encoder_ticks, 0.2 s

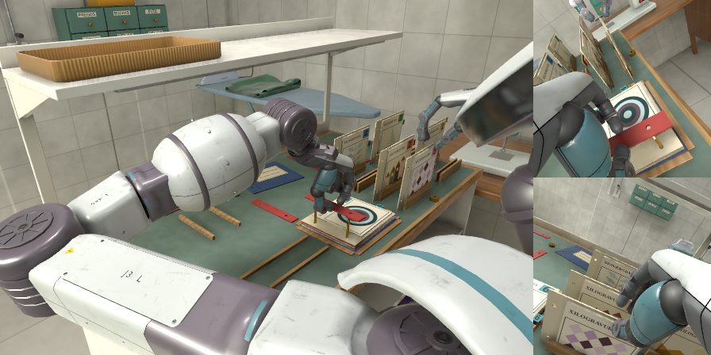R joints 141 92 -88 124 96 -51 17, 631 -370 177, 19 27 -95, 91 32 27, 21, tips 22 48 153, 30 90 154, 6 88 155. L joints 121 41 -75 122 88 -64 13, 596 -43 85, -4 -4 -100, -34 94 -2, 9, tips 24 -36 134, 27 -77 135, 9 -55 81. Torso joints 285. Base. Camera -23 404 519, 82 -37 -43, -42 -91 -2
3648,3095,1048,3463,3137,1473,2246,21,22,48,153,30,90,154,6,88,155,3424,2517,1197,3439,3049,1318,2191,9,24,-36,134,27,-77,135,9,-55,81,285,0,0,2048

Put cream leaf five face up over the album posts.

3632,3099,1041,3467,3125,1492,2245,20,22,48,153,30,90,154,6,88,154,3419,2522,1195,3440,3048,1316,2194,0,24,-40,132,27,-73,134,9,-54,81,285,0,0,2048
